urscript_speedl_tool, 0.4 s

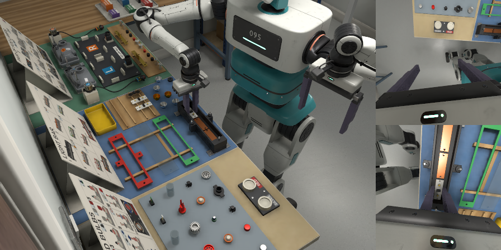R -10 1042 1094, 0 100 0, -86 0 -50, 25. L 373 766 771, 0 100 0, -68 0 73, 128. Base. Camera 1908, -2 72 70, 100 2 0

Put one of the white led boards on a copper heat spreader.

speedl(in_tool([-0.049, 0.045, -0.115, 0.01, -0.01, -0.55]), a=5) # right
rq_move(179) # right
speedl(in_tool([0.000, 0.000, 0.000, 0.00, 0.00, 0.00]), a=5) # left
rq_move(0) # left
set_base([0.001, 0.000, 0.000])
